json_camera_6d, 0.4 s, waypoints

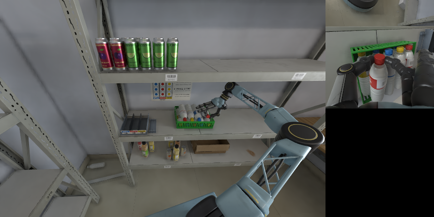R 392 57 956, -49 77 42, -87 -45 -20, 22, tips 0 -25 175, 30 110 169, 0 21 177, -30 110 168. Base. Head -15 34. Camera 1651, 0 -83 -56
{"arm": {"position": [0.392, 0.057, 0.956], "rotation": [-0.033, 0.464, -0.885, -0.872, -0.446, -0.201], "gripper": 0.022, "thumb": [0.000, -0.025, 0.175], "index": [0.030, 0.110, 0.169], "middle": [0.000, 0.021, 0.177], "ring": [-0.030, 0.110, 0.168]}, "base": [0.000, 0.000, 0.000], "head": [-0.270, 0.594]}

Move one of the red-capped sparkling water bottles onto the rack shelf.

{"arm": {"position": [0.394, 0.028, 0.924], "rotation": [-0.227, 0.439, -0.869, -0.724, -0.674, -0.151], "gripper": 0.008, "thumb": [0.000, 0.003, 0.163], "index": [0.030, 0.105, 0.172], "middle": [0.000, -0.022, 0.154], "ring": [-0.030, 0.099, 0.174]}, "base": [0.000, 0.000, 0.000], "head": [-0.270, 0.595]}
